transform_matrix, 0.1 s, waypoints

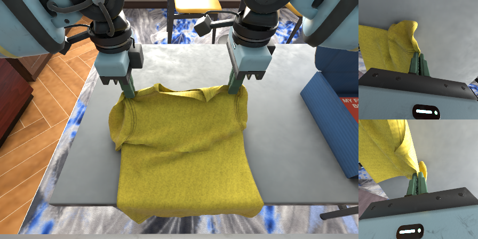R 514 -126 129, 2 -1 -100, 100 1 2, 3. L 512 116 119, 2 1 -100, 100 0 2, 3. Base. Head 0 54. Camera 218 0 415, 58 0 -81, 0 -100 0
right matrix: -0.007 1.000 0.022 0.514 1.000 0.007 -0.007 -0.126 -0.007 0.022 -1.000 0.129; gripper: 0.003
left matrix: -0.002 1.000 0.018 0.512 1.000 0.002 0.008 0.116 0.008 0.018 -1.000 0.119; gripper: 0.003
base: 0.000 0.000 0.000
head: -0.002 0.950

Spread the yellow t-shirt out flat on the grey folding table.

right matrix: -0.003 1.000 0.023 0.555 1.000 0.003 -0.008 -0.130 -0.008 0.023 -1.000 0.095; gripper: 0.000
left matrix: -0.002 1.000 0.001 0.552 1.000 0.002 0.008 0.113 0.008 0.001 -1.000 0.086; gripper: 0.005
base: 0.000 0.000 -0.001
head: -0.001 0.948
